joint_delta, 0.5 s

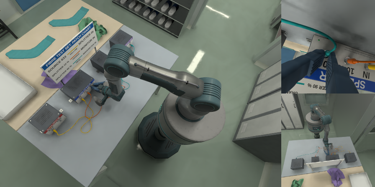R joints -15 73 108 12 -61 0, 666 122 52, 86 4 -51, -5 100 0, 9. Torso joints 397. Base. Camera 202 390 1082, 13 -37 -92, -86 -50 8

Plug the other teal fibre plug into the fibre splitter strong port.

R500499501500501499515 B500500500
